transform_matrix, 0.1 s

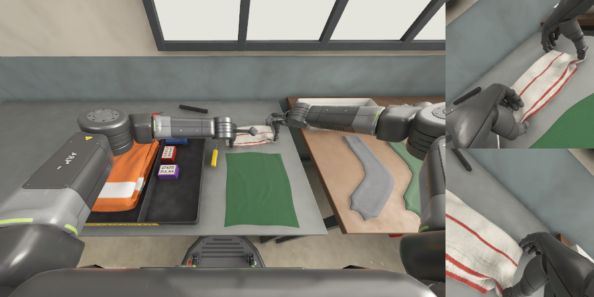R 612 -245 15, 4 1 -100, 99 14 4, 87, tips 16 -9 122, 21 95 125, 4 91 126, -12 91 122, -27 92 108. L 538 -45 16, 0 -9 -100, -99 14 -1, 30, tips 15 -24 125, 21 -69 125, 4 -69 125, -12 -69 122, -27 -71 109. Base. Head 0 50. Camera 95 -2 558, 60 0 -80, 0 -100 0
right matrix: -0.136 0.990 0.035 0.612 0.991 0.136 0.007 -0.245 0.002 0.036 -0.999 0.015; gripper: 0.087; thumb: 0.016 -0.009 0.122; index: 0.021 0.095 0.125; middle: 0.004 0.091 0.126; ring: -0.012 0.091 0.122; little: -0.027 0.092 0.108
left matrix: -0.141 -0.990 -0.005 0.538 -0.986 0.141 -0.088 -0.045 0.087 -0.008 -0.996 0.016; gripper: 0.030; thumb: 0.015 -0.024 0.125; index: 0.021 -0.069 0.125; middle: 0.004 -0.069 0.125; ring: -0.012 -0.069 0.122; little: -0.027 -0.071 0.109
base: 0.000 0.000 0.000
head: 0.002 0.874

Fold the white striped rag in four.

right matrix: -0.136 0.990 0.035 0.609 0.991 0.135 0.007 -0.245 0.002 0.036 -0.999 0.014; gripper: 0.065; thumb: 0.015 0.011 0.125; index: 0.021 0.085 0.126; middle: 0.004 0.086 0.126; ring: -0.012 0.085 0.122; little: -0.027 0.087 0.109
left matrix: -0.138 -0.990 -0.009 0.538 -0.986 0.139 -0.088 -0.045 0.088 -0.003 -0.996 0.013; gripper: 0.032; index: 0.021 -0.070 0.126; middle: 0.004 -0.072 0.126; ring: -0.012 -0.070 0.122; little: -0.027 -0.072 0.109
